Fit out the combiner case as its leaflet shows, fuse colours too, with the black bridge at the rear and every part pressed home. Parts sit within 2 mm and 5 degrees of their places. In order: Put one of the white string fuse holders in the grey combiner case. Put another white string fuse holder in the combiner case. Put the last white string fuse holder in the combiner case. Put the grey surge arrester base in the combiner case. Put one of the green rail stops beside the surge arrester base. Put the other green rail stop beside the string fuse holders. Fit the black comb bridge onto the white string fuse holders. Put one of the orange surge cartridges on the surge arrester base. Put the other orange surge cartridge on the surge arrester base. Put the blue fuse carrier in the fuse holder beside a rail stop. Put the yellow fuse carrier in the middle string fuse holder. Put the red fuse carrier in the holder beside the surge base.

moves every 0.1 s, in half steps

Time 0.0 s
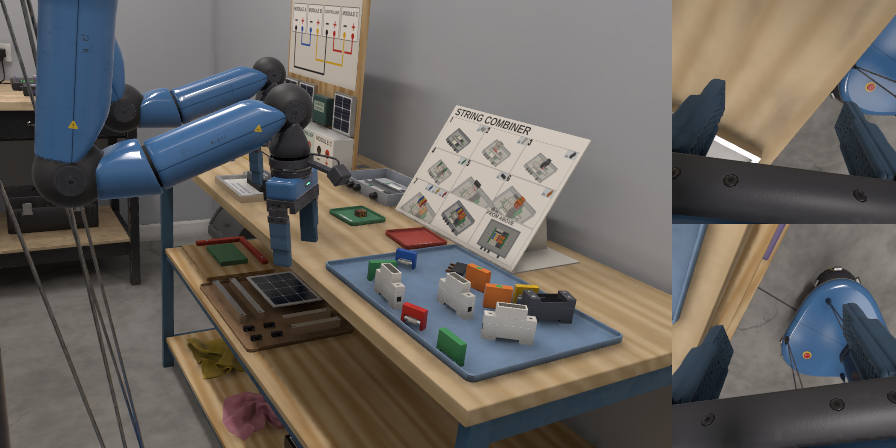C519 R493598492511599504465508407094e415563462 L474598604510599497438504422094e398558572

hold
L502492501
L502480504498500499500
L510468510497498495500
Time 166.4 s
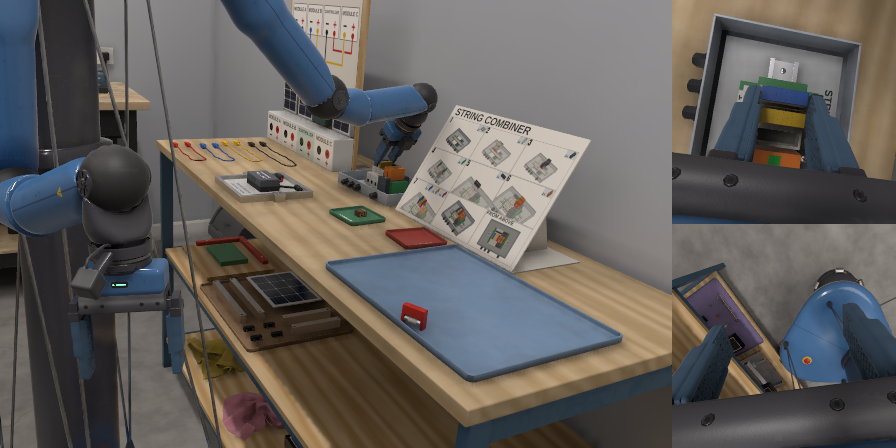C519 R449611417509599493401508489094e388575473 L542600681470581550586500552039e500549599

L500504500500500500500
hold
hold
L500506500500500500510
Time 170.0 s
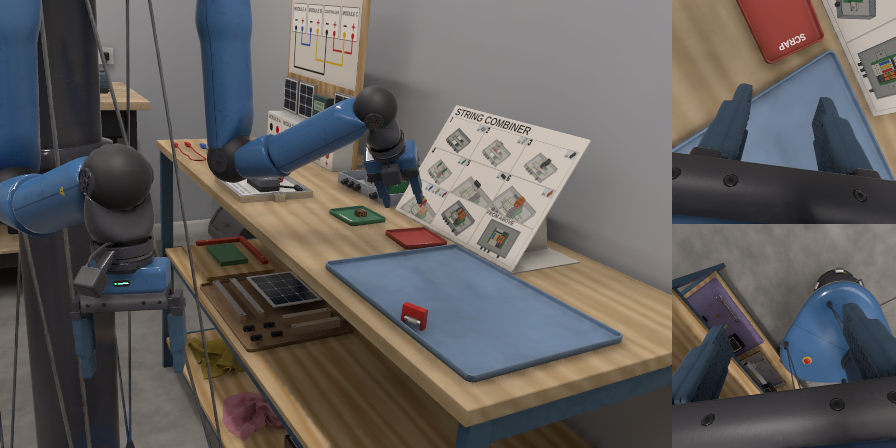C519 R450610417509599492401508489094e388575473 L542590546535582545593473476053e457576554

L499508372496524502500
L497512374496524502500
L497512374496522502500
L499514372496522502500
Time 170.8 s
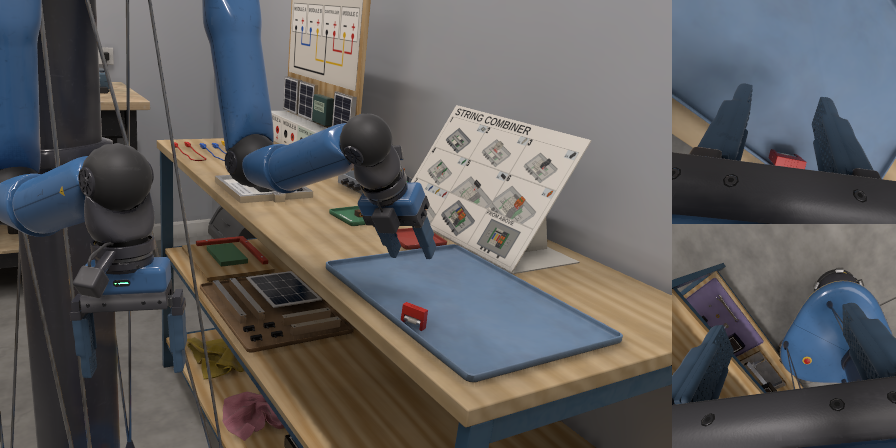C519 R450610417509599492401508489094e388575473 L541597493542584535583480448053e469572536

L497524409524514518500
L497522426522512517500
L498522445517510514500
L498520460509508507500
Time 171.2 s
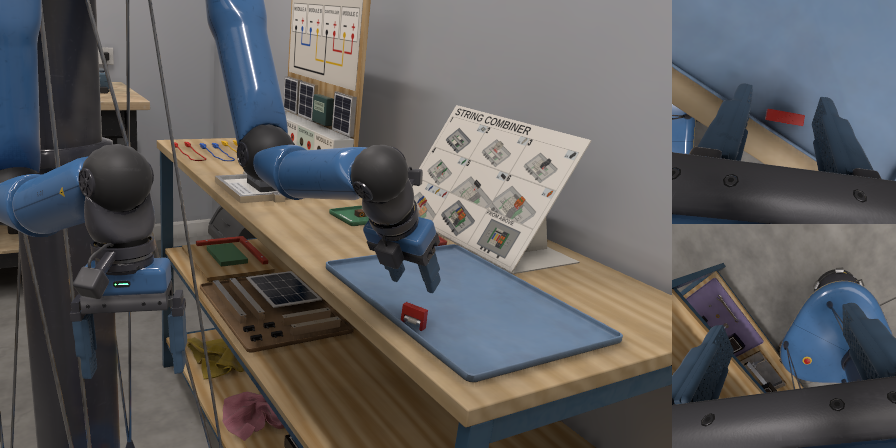C519 R450610417509599492401508489094e388575473 L541602478535582545580499440053e477564519

L500518477503504502500
L501514488500502503500
L501508496
hold
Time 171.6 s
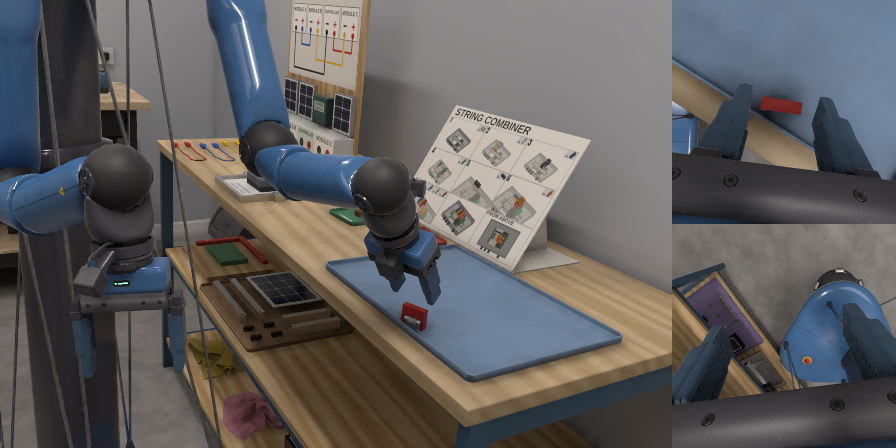C519 R450610417509599492401508489094e388575473 L541605476535582545579500439053e478562516

L500500500
hold
L499500502
L502510504
L505520509
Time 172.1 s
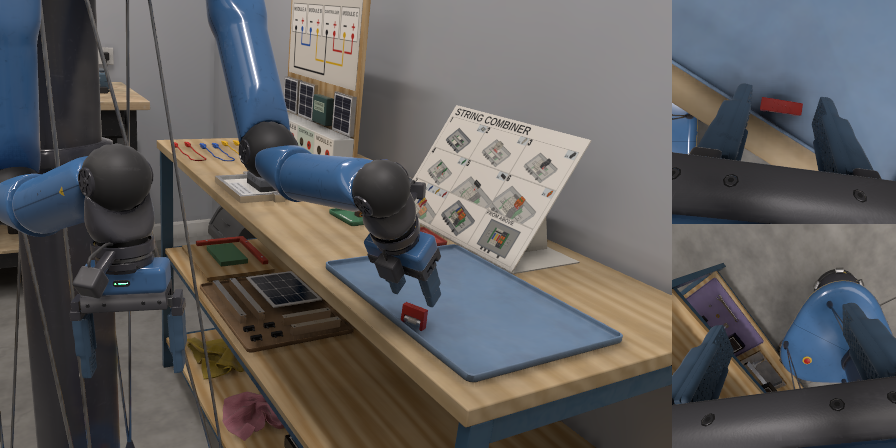C519 R450610417509599492401508489094e388575473 L541606476535582545579500439053e478562517

L507524511
L507522508
L505516507
L503510505
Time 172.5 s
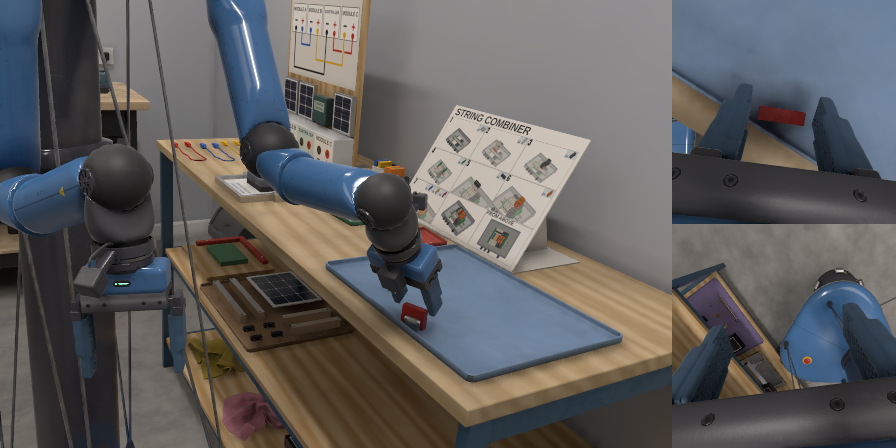C519 R450610417509599492401508489094e388575473 L543610478535582545579500439053e478563518

hold
hold
L500500500501500498475
hold
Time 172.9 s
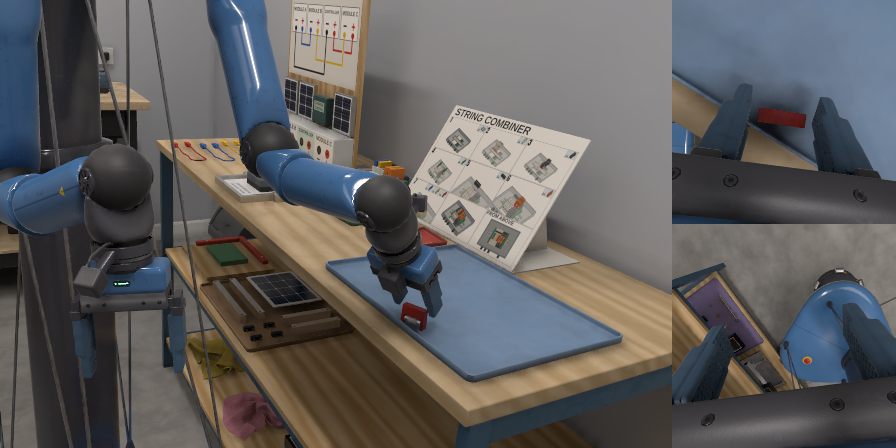C519 R450610417509599492401508489094e388575473 L543611478535582546579500439053e478563518

hold
hold
hold
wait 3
L499486504498500499500
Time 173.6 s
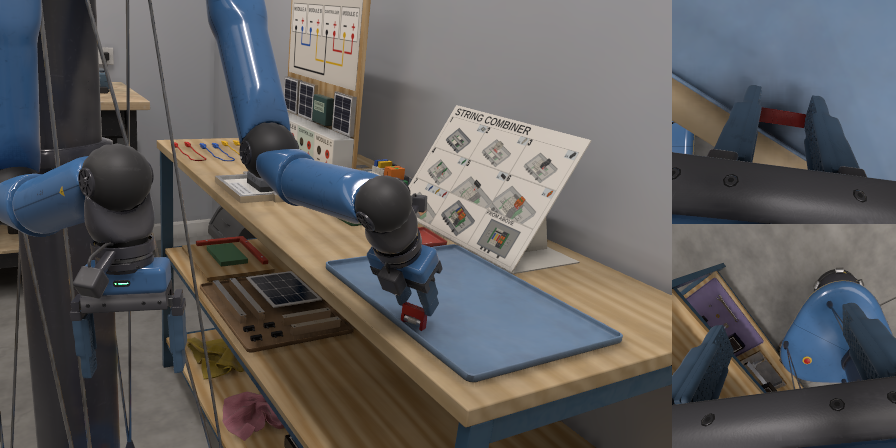C519 R450610417509599492401508489094e388575473 L543611478535582546579500439039e478563518

L500472513494498498500
L503462532488496493500
L504458554483492486500
L505454575476488482500
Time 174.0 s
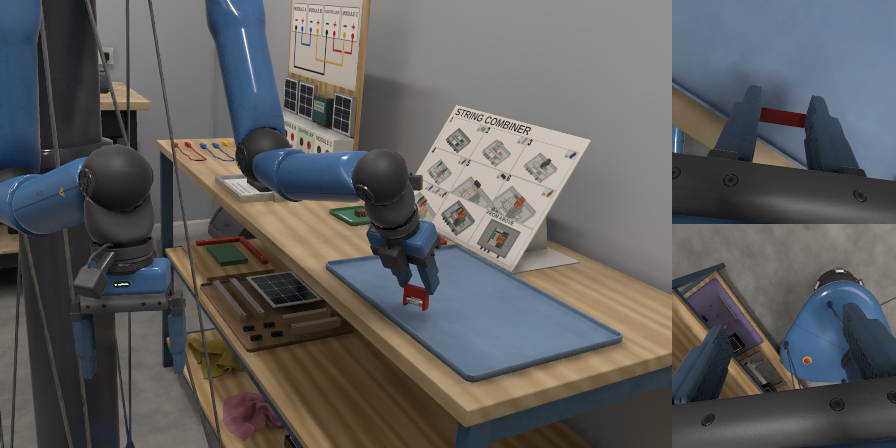C519 R450610417509599493401508489094e388575473 L543603484539583539581490442039e475567526

L507452592473486479500
L507454607482484484500
L504456618495480491500
L505460621500478497500
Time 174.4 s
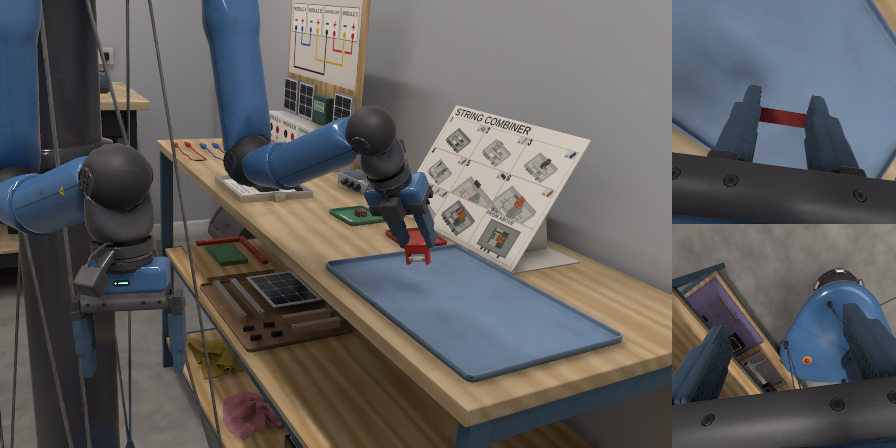C519 R450610417509599492401508489094e388575473 L544593507544584533585473454039e467573542

L505466623503480500500
L504472625504478498500
L503476626504476498500
L503480629504476498500
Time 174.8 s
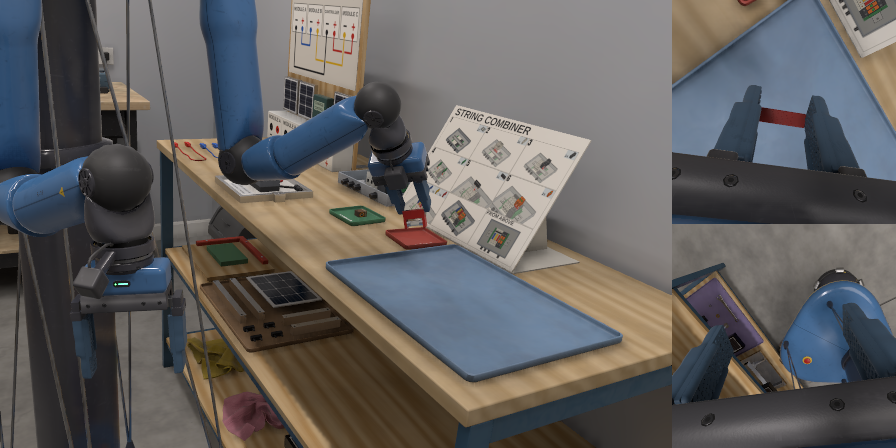C519 R450610417509599493401508489094e388575473 L545587534539583540591473468039e463575550

L503482629504476498500
L503486629506476499500
L503490629506476499500
L504492628507474498500
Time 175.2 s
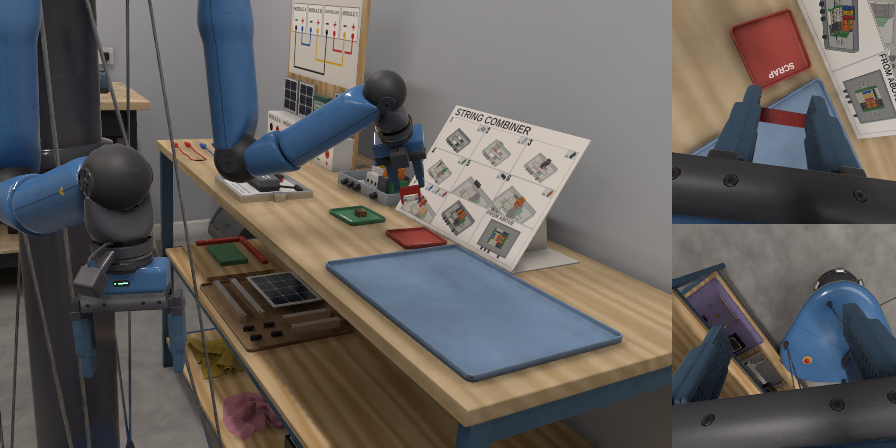C519 R450610417509599493401508489094e388575473 L545584562532582548595473484039e460575554

L504492628507474498500
L503494629507476501500
L503494629507476501500
L503496629506476499500
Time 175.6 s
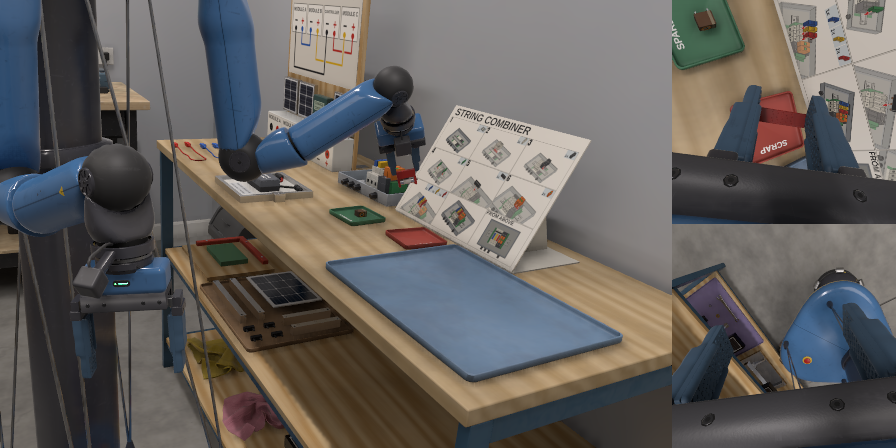C519 R450610417509599493401508489094e388575473 L546582590522579557596472501039e463575557

L503496629504476501500
L503496629504476501500
L503498629504476501500
L501500628504476501500
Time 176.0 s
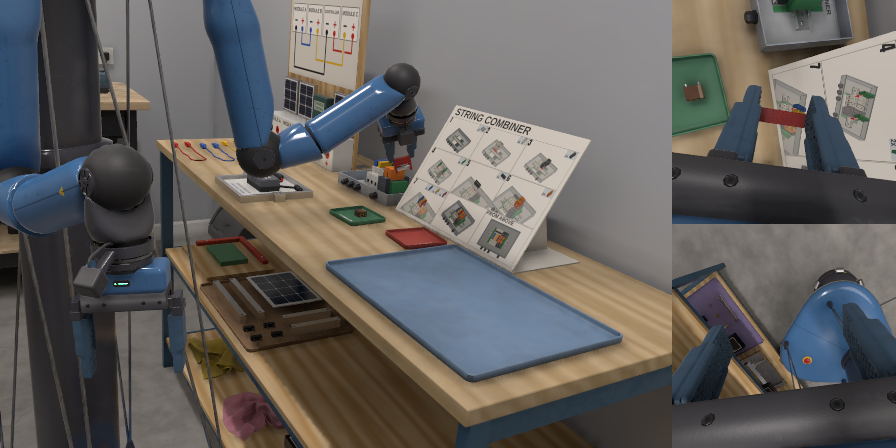C519 R450610417509599493401508489094e388575473 L546582618511578562595473517039e471573562

L503500626504476501500
L503500629504478501500
L503502629502478501500
L503504626500478503500
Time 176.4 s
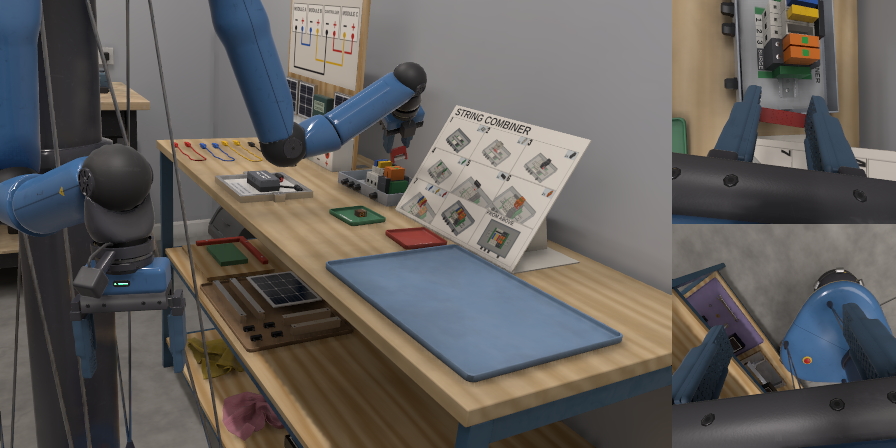C519 R450610417509599493401508489094e388575473 L546582646500577564590473533039e482569573

L501506622498478506500
L499514611489482517500
L499520596482486526500
L497528572482488524500
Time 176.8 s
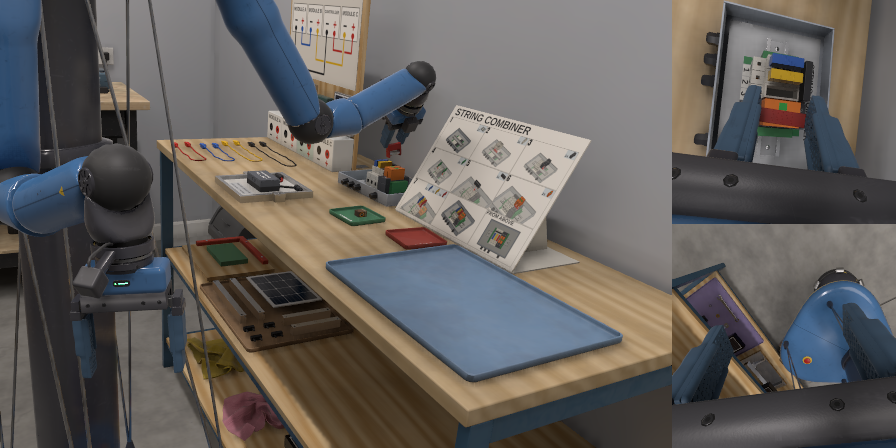C519 R450610417509599493401508489094e388575473 L545585670482580557587487547039e495558589

L497536549485492519500
L499536527490496513500
L500528513495498506500
L499520504
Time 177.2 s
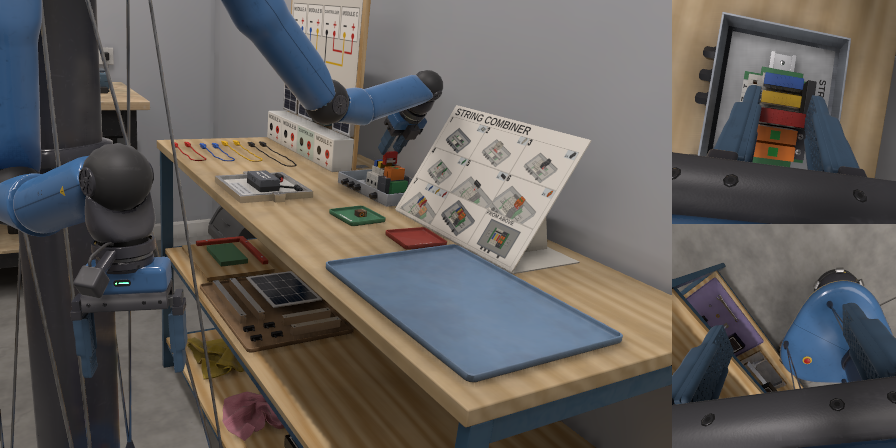C519 R450610417509599492401508489094e388575473 L545593677471582549586500551039e501551597

L500512500
L498506499
L500502500
hold
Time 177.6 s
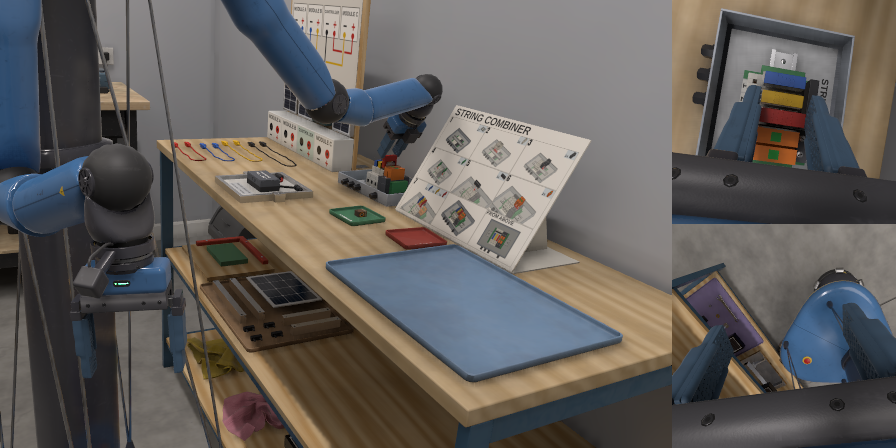C519 R450610417509599492401508489094e388575473 L545594677471582549586500551039e501551597

hold
L498502499
hold
L500504500
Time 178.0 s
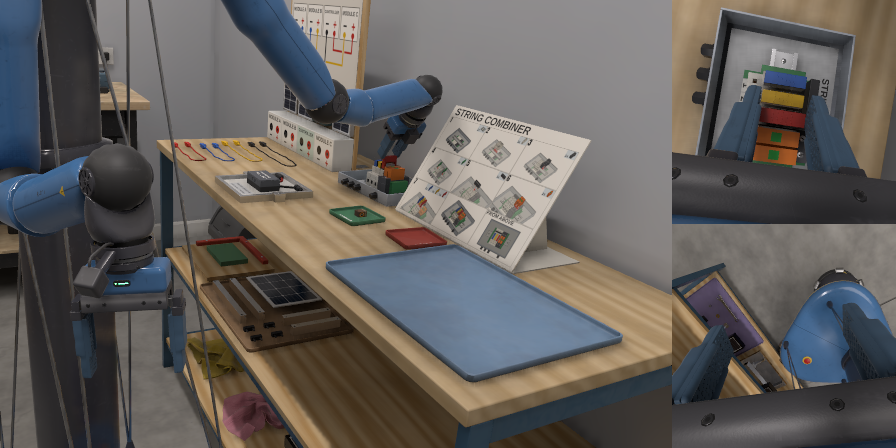C519 R450610417509599492401508489094e388575473 L545595677471582549586500551039e500551597

L500506500
L500508500
L500508500
hold
